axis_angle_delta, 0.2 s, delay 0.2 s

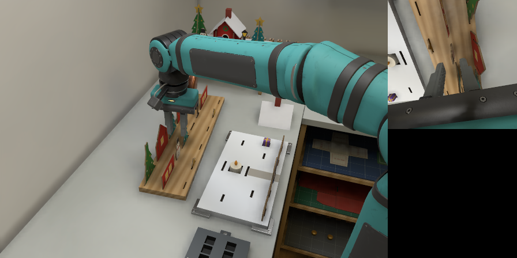R 581 3 931, 0 -1 -100, 82 57 0, 26. Camera -29 444 1497, 62 -51 -60, -64 -77 -1

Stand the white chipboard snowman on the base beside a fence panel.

position: 0.1 0.0 -0.4; rotation: 0.62 -0.78 -0.01 0.2
